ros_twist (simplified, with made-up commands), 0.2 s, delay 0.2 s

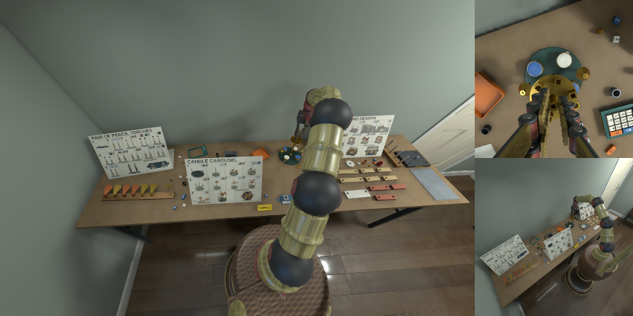R 596 -480 209, 0 0 -100, -55 -84 0, 12. Base. Camera 49 157 938, 57 -22 -79, -36 -93 0

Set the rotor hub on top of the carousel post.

twist: {linear: {x: -0.005, y: -0.003, z: -0.023}, angular: {x: 0.00, y: 0.00, z: 0.00}}
gripper: {position: 0.007}
cmd_vel: {linear: {x: 0.000, y: 0.000}, angular: {z: 0.00}}
